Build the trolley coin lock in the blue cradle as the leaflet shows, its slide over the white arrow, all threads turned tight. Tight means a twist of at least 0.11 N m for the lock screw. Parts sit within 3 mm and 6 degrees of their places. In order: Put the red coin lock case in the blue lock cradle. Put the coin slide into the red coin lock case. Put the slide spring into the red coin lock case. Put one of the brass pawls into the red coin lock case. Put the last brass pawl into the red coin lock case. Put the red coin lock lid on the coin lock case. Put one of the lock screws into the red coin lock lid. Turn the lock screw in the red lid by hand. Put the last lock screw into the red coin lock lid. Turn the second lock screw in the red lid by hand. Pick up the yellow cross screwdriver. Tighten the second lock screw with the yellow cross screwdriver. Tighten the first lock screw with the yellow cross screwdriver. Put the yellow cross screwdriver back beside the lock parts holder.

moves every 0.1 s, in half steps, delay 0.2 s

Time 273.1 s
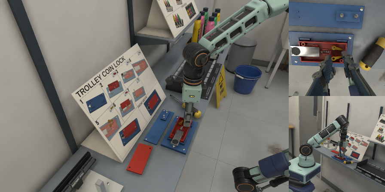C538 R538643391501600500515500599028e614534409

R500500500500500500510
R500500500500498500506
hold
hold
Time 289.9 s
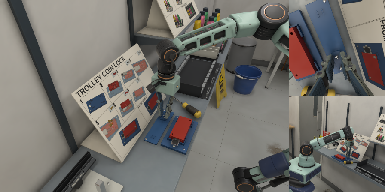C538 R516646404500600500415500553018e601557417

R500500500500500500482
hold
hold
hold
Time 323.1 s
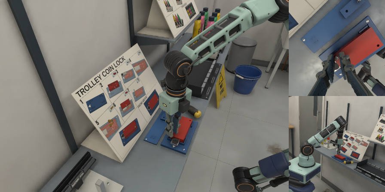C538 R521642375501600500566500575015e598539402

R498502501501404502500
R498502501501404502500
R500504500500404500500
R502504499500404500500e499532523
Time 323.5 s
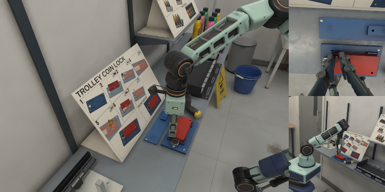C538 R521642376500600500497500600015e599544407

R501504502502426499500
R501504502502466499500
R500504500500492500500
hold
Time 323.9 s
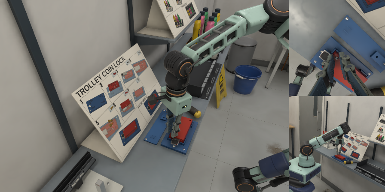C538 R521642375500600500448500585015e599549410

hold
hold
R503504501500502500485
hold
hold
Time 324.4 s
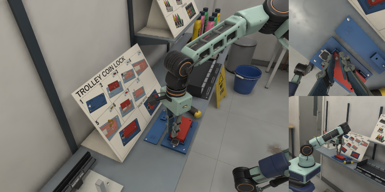C538 R521642375500600500447500585015e599549411

R500502500
hold
hold
R500502500502508499500
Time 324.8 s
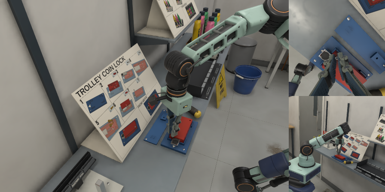C538 R522642375500600500447500585007e599549411

R500502500500542500500
R500502500500576500500
R500502500500592500500
R500502500499598498500e498478482
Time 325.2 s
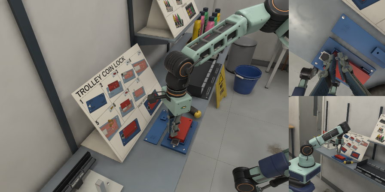C538 R522642375500600500475500597007e599546409

R500502500499596498500
R500502500500594500500
R500502500500596500500
R501502502500596500500
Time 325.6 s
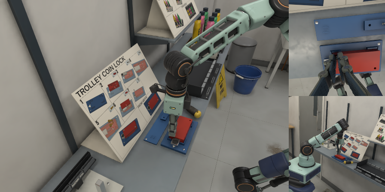C538 R522642375500600500547500588007e599541404

R501502502500596500500
R501502502500590500500e497482478
R501502502500556500500
R501502502500520500500
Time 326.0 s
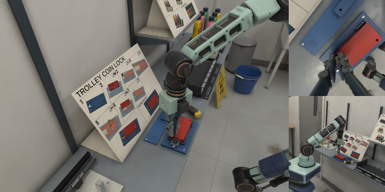C538 R522642375500600500593500537007e598536399

hold
hold
R501502502500538500500
R501502502500576500500
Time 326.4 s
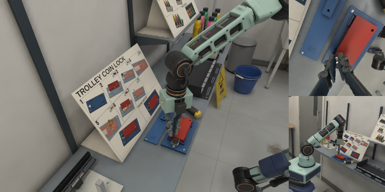C538 R522642375500600500596500528008e598535398

R500502500500588500500
R500502500499584498500
R500502500499554498500
hold
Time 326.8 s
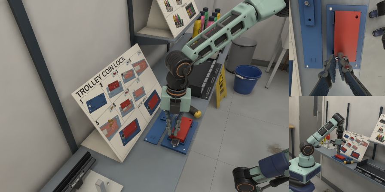C538 R522642376500600499595499468008e598531392

hold
hold
R500502500500500500510
R500502500500500500509
hold
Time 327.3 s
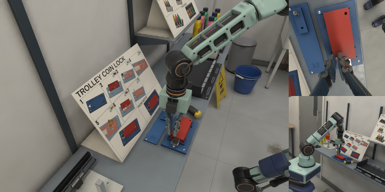C538 R522642376501600499592499460007e598531392

hold
R500496500500496500500
R500484500500494500500
R500470506501488502500
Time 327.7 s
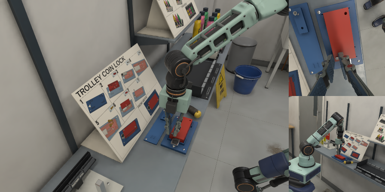C538 R522642376501600499591499460016e598531392

R500464521501480502500
R501466537500474500500e517502522
R500472552500470500500e518508530
R499478563500466500500
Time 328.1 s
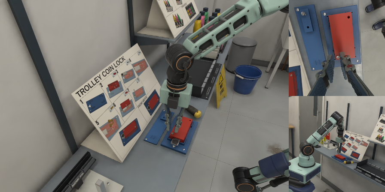C538 R522636379500600500595500470017e601529394

R500486565502466499500
R501494569502466499500
R499500570500466500500
R499510568500466500500
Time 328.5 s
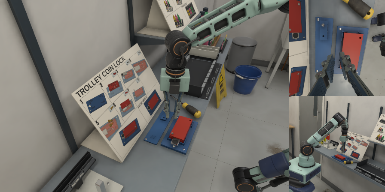C538 R522632392500600500600500495017e605532400

R495520564502466499500
R494532554502468499500
R492540540502470499500
R493540525501474502500
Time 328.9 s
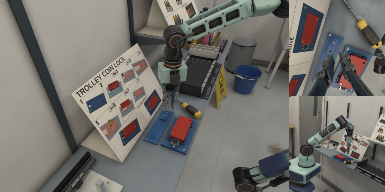C538 R521634407501600500598500521017e605539407

R495534512501482502500
R499520503502470499500
R499508498502438499500
R500502500500414500500
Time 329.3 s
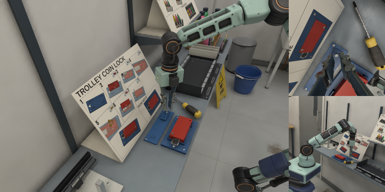C538 R520642412500600500592500539017e603544410

R501500502500408500500e510524524
R500500500500408500500
R502500499500408500500
R500500500500406500500
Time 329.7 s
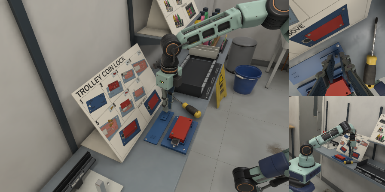C538 R520643412500600500551500586017e605549415

R500502500502406499500
R499500498500428500500
R500500500500466500500
hold
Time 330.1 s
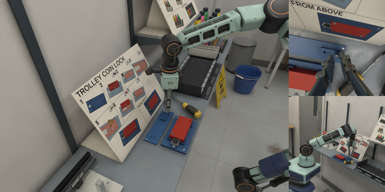C538 R520643411500600500483500599017e605552417

R500500500
hold
R500502500
R500508500498500501500
R499510498
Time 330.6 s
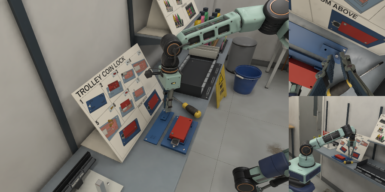C538 R520643411500600500476500597017e606552417

R500510500
R500510500
R500510500
R500508500
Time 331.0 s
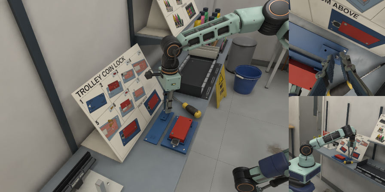C538 R520645411500600500476500597017e605553418

hold
hold
R499500498500502500483
hold
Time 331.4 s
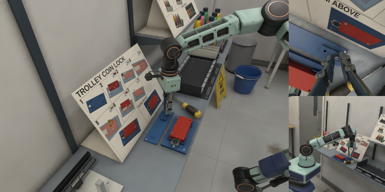C538 R520646411500600500476500597017e605554418

R500500500
hold
hold
hold
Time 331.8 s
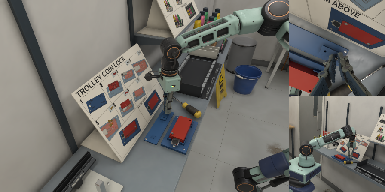C538 R520646411500600500476500597008e605554418

R500498500
R500490500
R500478500500498500500
R502468499500490500500
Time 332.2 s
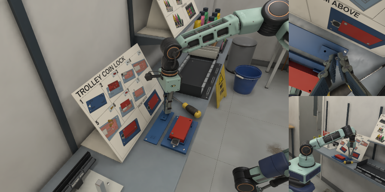C538 R520646411500600500476500597008e605553418

R507462496500484500500
R520460483500478500500
R533462471500474500500
R545472463500470500500e538476507
